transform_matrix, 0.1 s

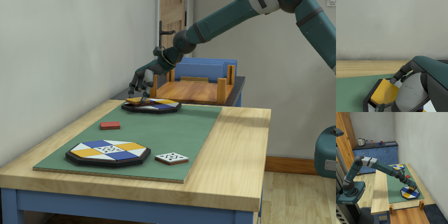R 732 42 51, 18 36 -92, 89 -46 0, 33, tips 16 14 124, 15 79 126, 7 44 64. Camera -49 1632 408, 38 -90 -22, -92 -39 2
matrix: 0.419 0.889 0.185 0.732 0.814 -0.458 0.358 0.042 0.403 0.001 -0.915 0.051; gripper: 0.033; thumb: 0.016 0.014 0.124; index: 0.015 0.079 0.126; middle: 0.007 0.044 0.064

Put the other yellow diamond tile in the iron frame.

matrix: 0.428 0.881 0.203 0.731 0.798 -0.473 0.374 0.042 0.425 0.002 -0.905 0.048; gripper: 0.018; thumb: 0.017 0.021 0.124; index: 0.016 0.073 0.124
